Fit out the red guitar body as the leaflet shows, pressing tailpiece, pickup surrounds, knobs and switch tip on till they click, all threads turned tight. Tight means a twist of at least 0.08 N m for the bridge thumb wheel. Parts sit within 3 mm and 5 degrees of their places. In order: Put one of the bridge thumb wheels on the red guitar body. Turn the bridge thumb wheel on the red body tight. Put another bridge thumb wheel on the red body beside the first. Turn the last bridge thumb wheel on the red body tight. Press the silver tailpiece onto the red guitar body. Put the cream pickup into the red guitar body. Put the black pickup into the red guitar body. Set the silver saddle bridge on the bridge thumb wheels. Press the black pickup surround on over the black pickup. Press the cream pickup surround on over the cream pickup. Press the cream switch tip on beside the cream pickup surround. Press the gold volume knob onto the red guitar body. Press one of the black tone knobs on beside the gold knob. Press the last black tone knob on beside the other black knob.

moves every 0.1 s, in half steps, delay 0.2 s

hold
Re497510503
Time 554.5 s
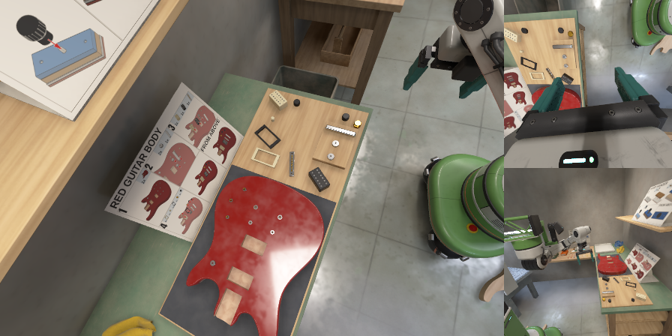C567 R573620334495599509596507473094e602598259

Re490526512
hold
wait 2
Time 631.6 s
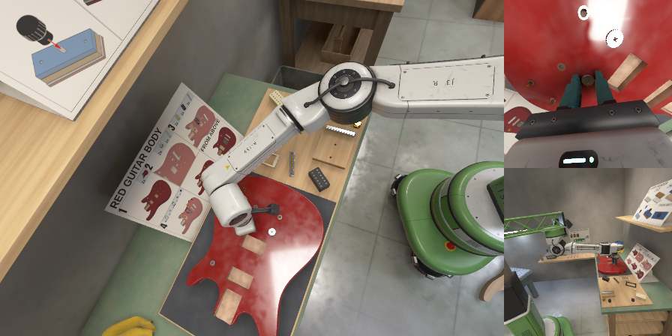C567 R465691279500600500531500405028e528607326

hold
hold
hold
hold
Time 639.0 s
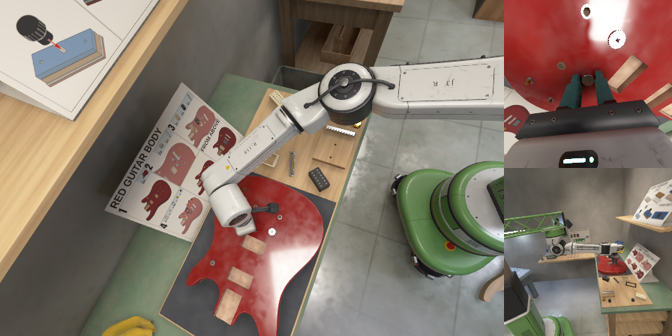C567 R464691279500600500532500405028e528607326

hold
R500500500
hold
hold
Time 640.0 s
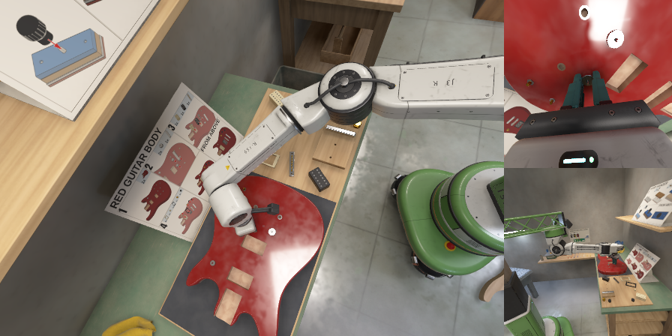C567 R465691279500600500521500402020e528607326

R500500500500610500500
R500500500500608500500
R500500500500608500500
R500500500500610500500e502510501
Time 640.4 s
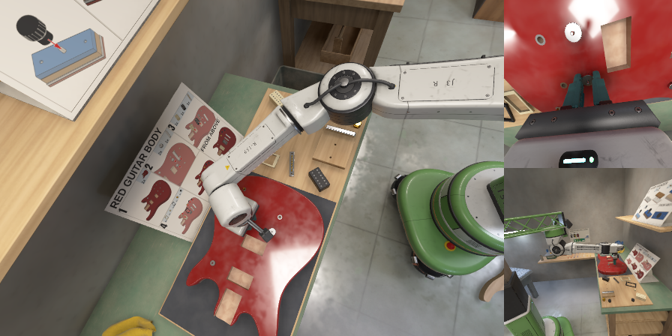C567 R465691279500600500444500417020e528607326

R500500500499610502500
R499500498499610502500
R499500498500610500500
R498500499500610500500
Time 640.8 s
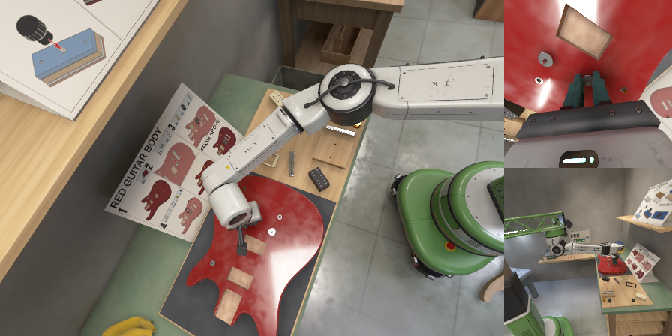C567 R465691280500600500402500482020e528608326

R498500499499610502500
R498500499499610502500
R498500499499608502500
R498500499499608502500
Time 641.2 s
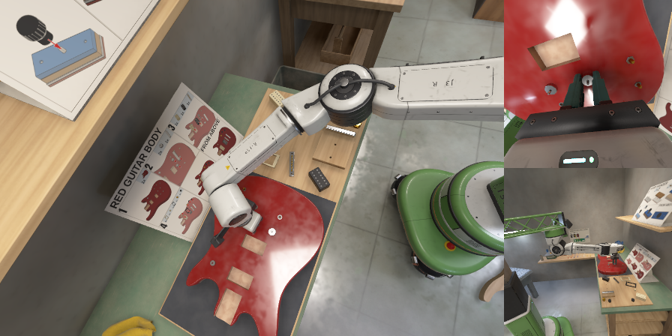C567 R465691279500600500419500558020e528608326

R498500499499610502500
R498500499500610500500
R498500499500610500500
R498500499499610502500
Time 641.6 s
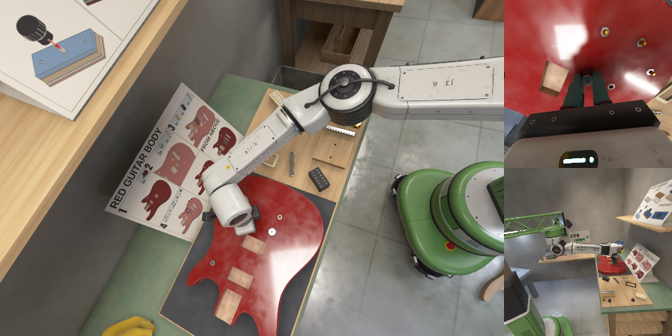C567 R465691279500600500485500599020e528608326

R498500499499610502500
R498500499500606500500
R498500499500596500500
R498500499499582502500
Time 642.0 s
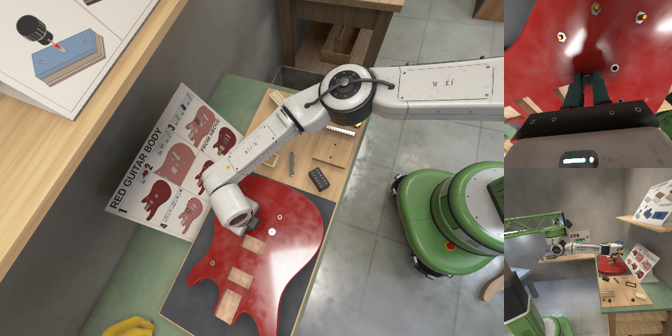C567 R465691279500600500561500579020e528608326

R498500499499566502500
R500500500500552500500
R500500500500530500500
hold
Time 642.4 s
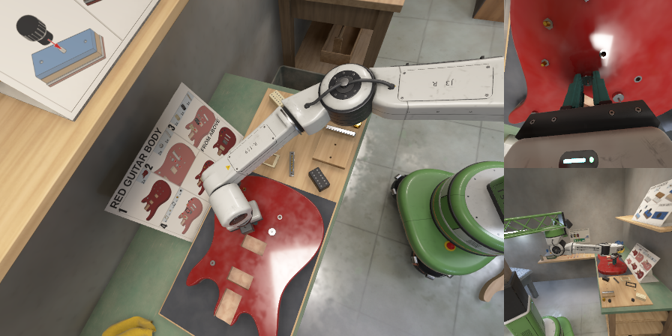C567 R465691279500600500595500530020e528608326

hold
R498500499500502500511
hold
hold
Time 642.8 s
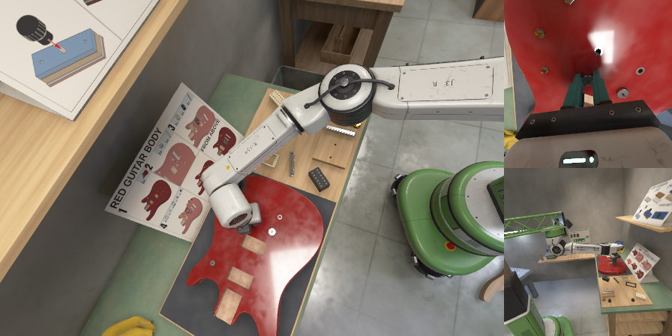C567 R465691279500600500598500517020e528608326

hold
hold
hold
hold
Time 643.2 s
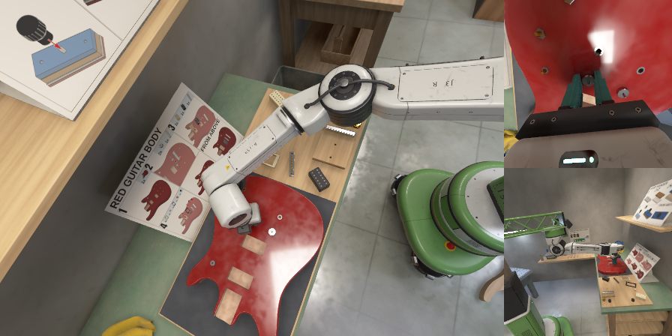C567 R464692279500600500599500517029e528608326

hold
R502474501
R503448503500498500500
R514424515501494502500
R531422535507488506500
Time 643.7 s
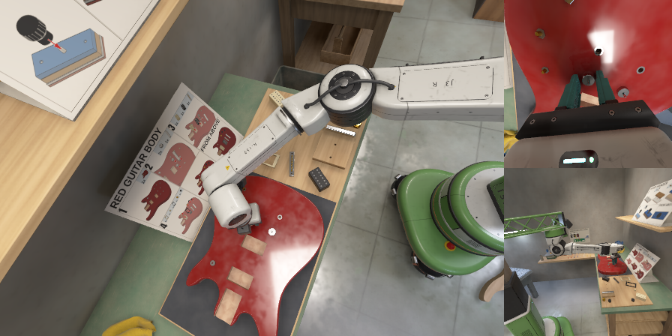C567 R465690279500600500599500517031e528607326

R557448561512480510500
R578482582516472511500
R589500592517470512500
R589502594519468512500
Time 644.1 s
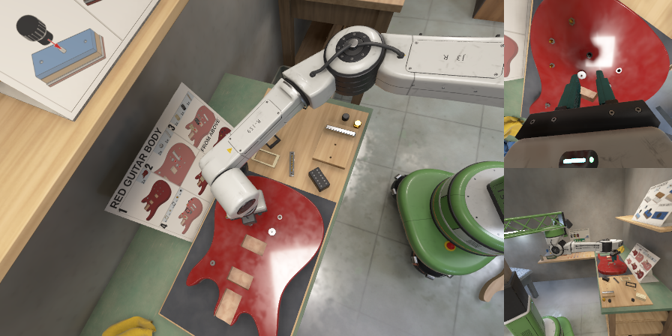C567 R471676286495600505597504525031e531596339

R589502594519468512500
R589502594517468513500
R589502592517468513500
R587502591519468512500
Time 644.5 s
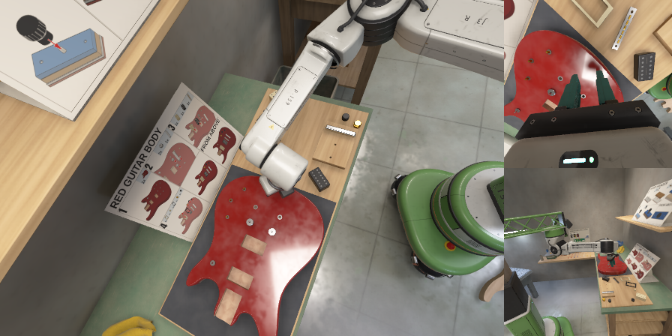C567 R489676306483597516588508547031e543587359

R587502591519468512500
R587502591519468512500
R588502589519470514500
R586502589517470513500
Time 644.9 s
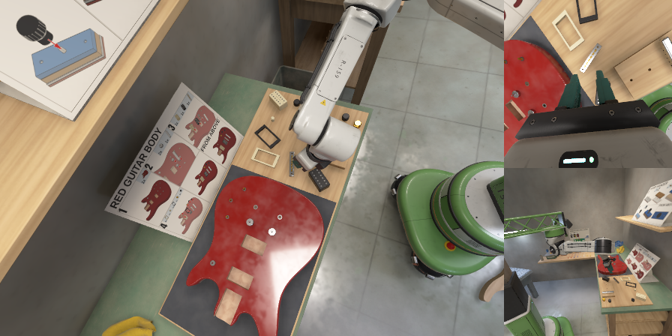C567 R508677325469592522573508568031e559578374

R588500589517468513500
R585504586517468512500e639496550
R573526570516474511500e652544550
R555546554512482510500e642580536
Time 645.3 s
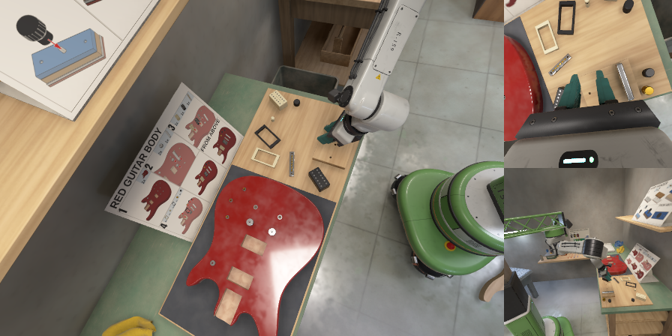C567 R527677344454585525555505584031e582572386

R529550530507490506500e602588520
R511542512e565574507
R501526502e535550502
Re519526499
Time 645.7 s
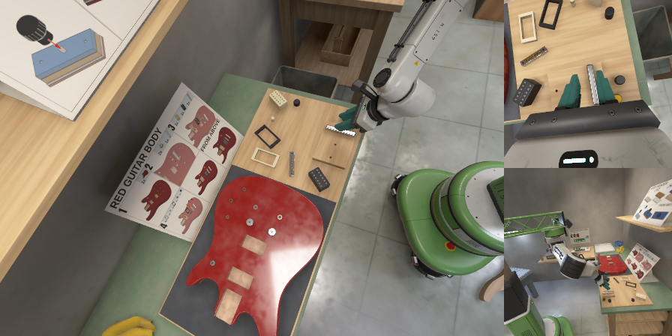C567 R539685356445580524541501591031e610585393

Re517518499
Re521516500
Re521520498
R500500500
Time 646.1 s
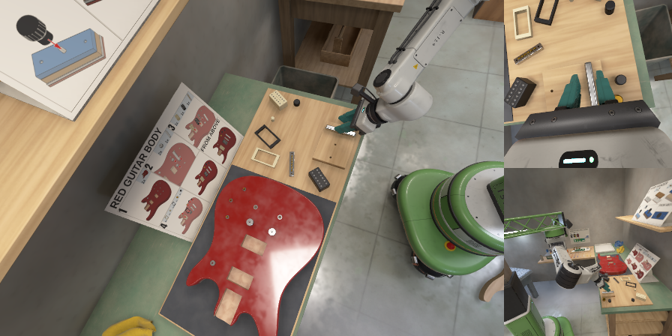C567 R539688356445580524541501591031e616592393

Re509510498
hold
hold
hold
